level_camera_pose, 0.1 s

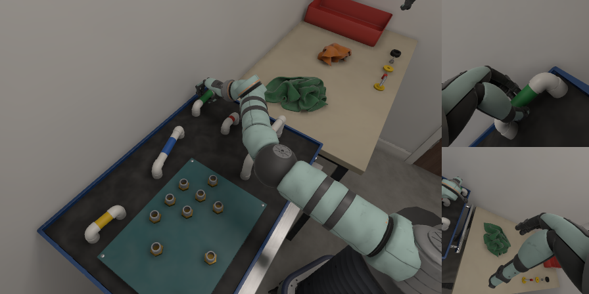R 435 242 550, 1 100 0, -44 0 90, 81, tips 13 -10 103, 18 89 104, 3 90 105. L -6 626 701, -35 91 22, 77 41 -49, 21, tips 12 -21 105, 18 -55 105, 4 -55 105. Base. Camera 645, 6 79 61, 100 -7 0
R609560387501600500456500590081t500500500i500500500m500500500 L499657425465591522577541451021t500500500i500500500m500500500 B500500500

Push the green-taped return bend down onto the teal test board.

L499657425465591522577541451018t501498500i500503500m500501501
